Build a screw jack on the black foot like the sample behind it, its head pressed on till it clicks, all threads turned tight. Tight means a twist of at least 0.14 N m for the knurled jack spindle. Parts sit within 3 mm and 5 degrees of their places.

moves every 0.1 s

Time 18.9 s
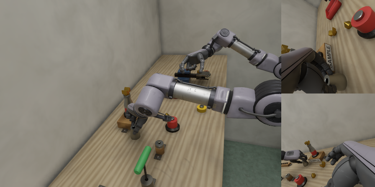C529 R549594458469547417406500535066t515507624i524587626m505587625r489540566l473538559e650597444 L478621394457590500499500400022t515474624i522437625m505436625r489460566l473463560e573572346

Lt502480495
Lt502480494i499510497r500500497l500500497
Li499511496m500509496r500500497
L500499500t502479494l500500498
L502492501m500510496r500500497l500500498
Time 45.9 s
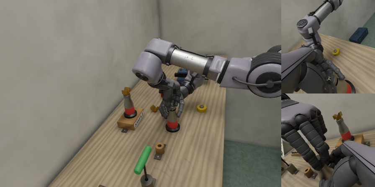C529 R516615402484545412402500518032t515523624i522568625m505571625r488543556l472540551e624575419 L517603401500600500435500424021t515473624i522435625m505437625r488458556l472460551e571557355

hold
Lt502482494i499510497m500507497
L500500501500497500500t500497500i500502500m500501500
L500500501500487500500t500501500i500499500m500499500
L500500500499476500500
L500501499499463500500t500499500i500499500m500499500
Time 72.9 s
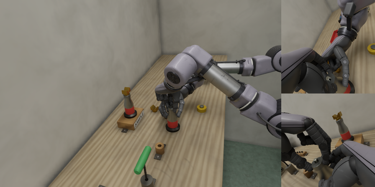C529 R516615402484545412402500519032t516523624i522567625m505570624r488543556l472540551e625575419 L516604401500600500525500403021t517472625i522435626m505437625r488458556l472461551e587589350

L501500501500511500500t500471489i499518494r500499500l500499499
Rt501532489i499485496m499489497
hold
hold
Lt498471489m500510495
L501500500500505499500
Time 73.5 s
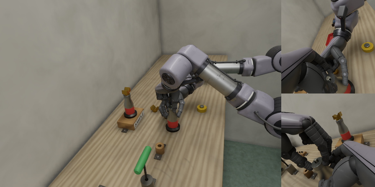C529 R516615402483545412402500519032t516522624i522567625m505570624r488543556l472540551e625575419 L516604401500600500515500401021t517472625i522435626m505437625r488457556l472460550e586588350

L501500500500512499500
L500500500500513500500
L501500500500508500500
L501500500
Lt497471489
hold
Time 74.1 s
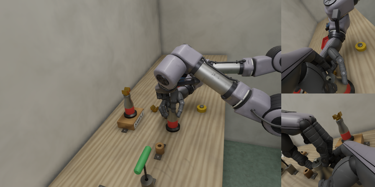C529 R516615402483545412402500519031t516522624i522567625m505570624r488543556l472540551e625576419 L516604401500600500501500400021t517472625i522435626m505437625r488457556l472460550e583585349

hold
Rt499517496i500493498m500495499 Lt498485496i499509498m500505498
Rt500501500i500499500m500499500 L501499500t501500500i500501500m500501500
Rt500499500i500501500m500501500 L500491501t500501500i500499500m500499500
R501500501 L499483502500498501500
R502496508t500500499i500501500m500501500 L495482506500491505500t499500499i500499499m500499499
R503492517t500499500i500501500 L491487510499484507500t499502500i500497500m500497500r500501502l500501502
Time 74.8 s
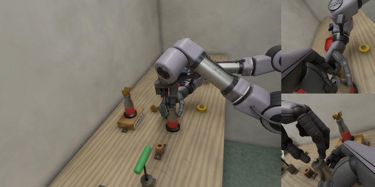C529 R516614402484545412402500518036t517520625i522569625m505572624r488543556l472540551e625575419 L515599402497600500507500400024t517474625i522434626m505436625r488457556l472460550e583584351

R506487528500501500500t500496500i500505500m500504500 L487494515499478510500t499505500i501494500m500493501r500502506l500501504
R509483534t499493500i501510500m500509501r500498505l500498504 L484498517499475512500t499507500i501492500m500490501r500503507l500501504
R517484538500502500500t499492500i501512500m500512501r500499505l501497505 L484501517498474512500t499509499i501491499m500489500r500502506l500501505
R522485540500503500500t499491500i501512500m500513501r500499505l501498506 L484501518498473513500t499510500i501491500m500489500r500501504l500501504
R525486541500504500500t499492500i501509500m500510500r500499505l500499504 L484501518498474513500t499509500i501492500m500491500l500501504
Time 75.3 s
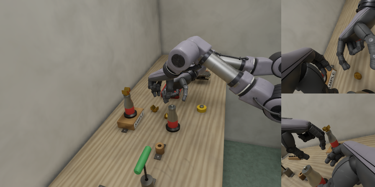C529 R524606421481546413402500522057t516511624i524582626m505584625r488542560l473538556e632585424 L507597411479597493551505414047t516484624i523422626m505422625r489460564l473462557e593585363

R525487539500504500500m500505500r500499505l500500503 L486501516499477512500r500500502
R526487539500504500500m500501500r500499504 L488500513499482510500
R526487539500504500500m500499500l500500501 L493500509499488507500
R525486540500504500500m500498500
R524486539500504500500 L499501501500498501500
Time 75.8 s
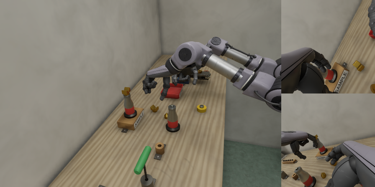C529 R539599442474546415405500530067t515506624i524587626m505588625r489540566l473538559e642595433 L502597416468594484571513431057t515490624i524417626m505416625r489460566l473462559e598582369

R523488536500503500500
R522489533500503500500
R516492525500502500500
R510495516500501500500 L500500500
R504498508500501500500
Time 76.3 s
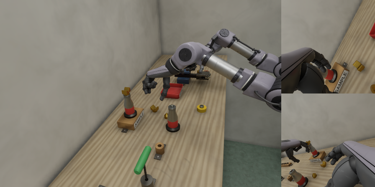C529 R549594457469547417406500535067t515506624i524587626m505588625r489540566l473537559e650597443 L501597416468594484572513432057t515490624i524417626m505416625r489460566l473462559e598582369

R501499502
hold
hold
B501500500
B506492500
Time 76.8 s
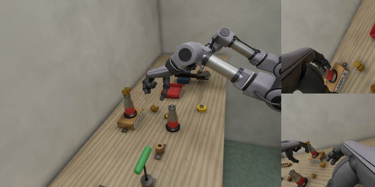C529 R549594458469547417406500535067t515506624i524587626m505588625r489540566l473537559e650597444 L501597417468594484572513432057t515490624i524417626m505416625r489460566l473462559e598582370

B513480500
B520468500
B523465499
B519471499
B510485500
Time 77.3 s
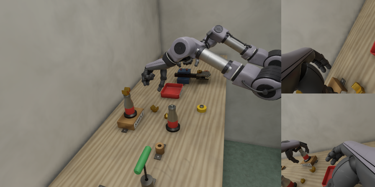C529 R548593477469547417406500535067t515506624i524587626m505588625r489540566l473537559e650597461 L501597435468594485572513432057t515490624i524417626m505416625r489460566l473462559e597582387

hold
hold
hold
hold
hold
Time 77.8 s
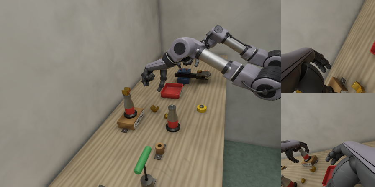C529 R548594476469547417406500535067t515506624i524587626m505588625r489540566l473537559e649597462 L500597435468594484572513432057t515490624i524417626m505416625r489460566l473462559e597582388

hold
L500509500
L500518500
L500528499
L500533499
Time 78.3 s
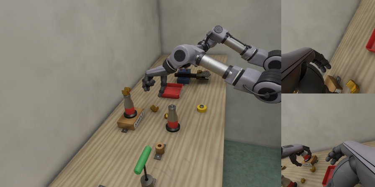C529 R548594476469547417406500535067t515506624i524587626m505588625r489540566l473537559e649597462 L500606435468594484572513432057t515490624i524417626m505416625r489460566l473462559e598585387

L500529499
L500519500500499501500
L500510500
L500503500500500500500
hold
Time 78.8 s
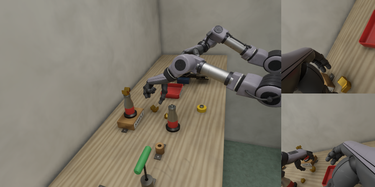C529 R548594476469547417406500535067t515506624i524587626m505588625r489540566l473537559e649597462 L500613435468593484572513432057t515490624i524417626m505416625r489460566l473462559e599588385

hold
hold
hold
L500499501
hold
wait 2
